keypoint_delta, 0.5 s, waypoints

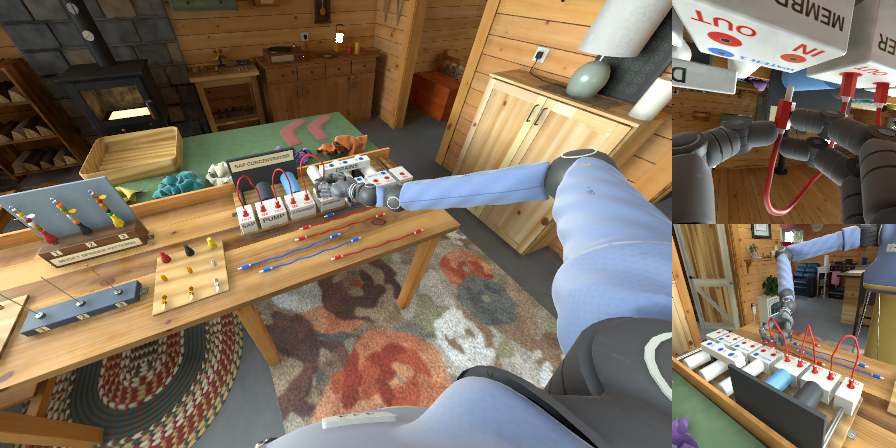R -56 616 851, -66 28 70, -71 7 -70, 5, tips 0 -17 159, 15 15 161, -15 6 160. Base. Head -16 46. Camera 760, 0 71 70, 100 0 0

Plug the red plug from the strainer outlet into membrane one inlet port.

R496500503497499497504498504t500504497i500496498m500498499 B500500500
